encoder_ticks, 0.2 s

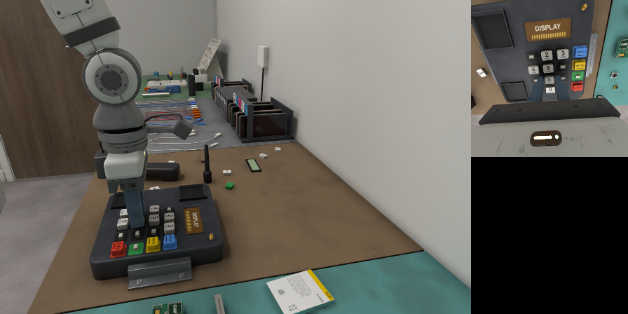R joints 11 22 138 0 19 3, 401 -64 56, 1 0 -100, -23 -97 0, 23. Torso joints 488. Base. Camera 370 -506 339, 39 83 -40, 90 -43 0
2168,2297,3623,2046,2267,2084,23,488,0,0,2048

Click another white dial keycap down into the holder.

2145,2289,3619,2046,2280,2108,34,488,0,0,2048
